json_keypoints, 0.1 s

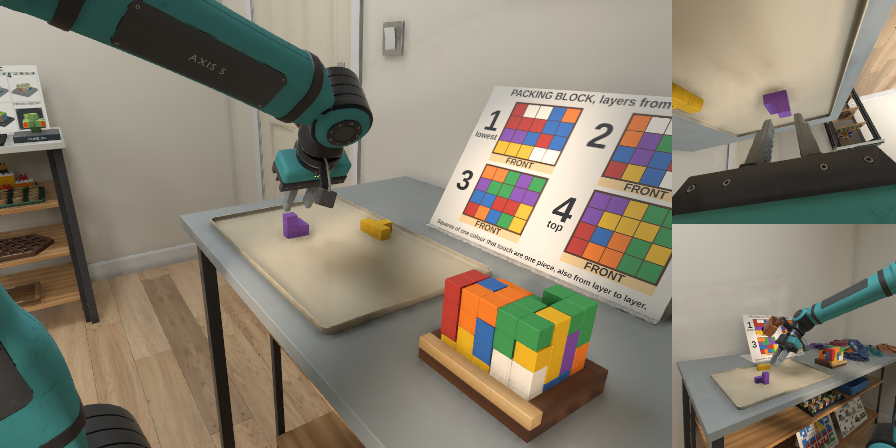R 476 93 83, 21 61 -77, -95 33 0, 29. Camera -19 -463 321, 68 64 -35, 68 -73 0
{"arm": {"points": [451.1, 20.3, 175.1, 499.1, 85.2, 83.0, 452.9, 101.1, 83.1]}}

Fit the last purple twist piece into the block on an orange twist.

{"arm": {"points": [454.0, 28.3, 165.1, 500.1, 93.8, 73.0, 457.8, 108.3, 73.0]}}
